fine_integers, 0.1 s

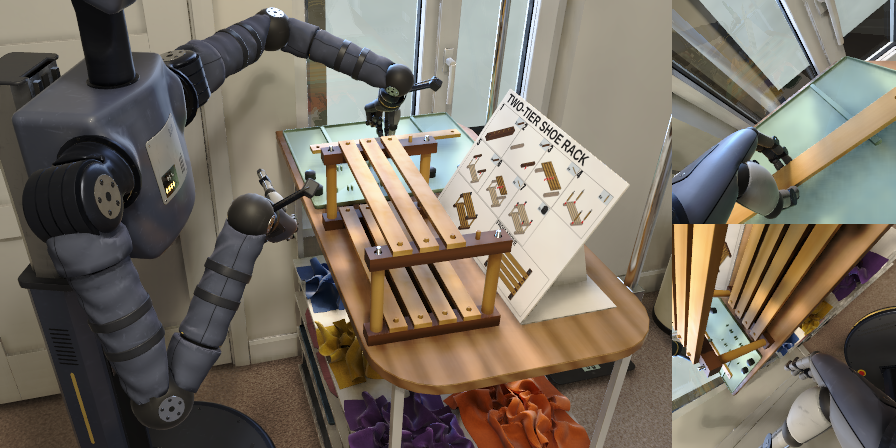R 275 114 146, -30 95 0, 40 13 -91, 96, tips 15 -12 123, 21 106 124, 4 106 125, -13 107 122, -28 104 102. L 460 608 44, 0 0 -100, 37 -93 0, 28, tips 15 -25 124, 24 -68 125, 6 -68 125, -9 -40 61, -21 -40 55. Base. Camera 524 -968 806, -10 83 -55, 99 12 -1
27512,11444,14568,-14643,-5656,-1003,9600,1496,-1207,12305,2110,10569,12422,396,10637,12531,-1253,10674,12161,-2815,10439,10221,45977,60816,4446,30861,5841,8,2792,1528,-2505,12446,2354,-6826,12530,587,-6768,12546,-946,-4036,6061,-2094,-3957,5462,0,0,0

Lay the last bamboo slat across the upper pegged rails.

27500,11407,14573,-14641,-5657,-1006,9600,1492,-1200,12307,2112,10562,12425,393,10631,12533,-1256,10666,12164,-2816,10434,10224,45922,60828,6601,30866,5856,-2,1347,1561,-3496,12249,2293,-6513,12465,650,-6338,12446,-951,-4046,5852,-2088,-4017,5282,1,0,0
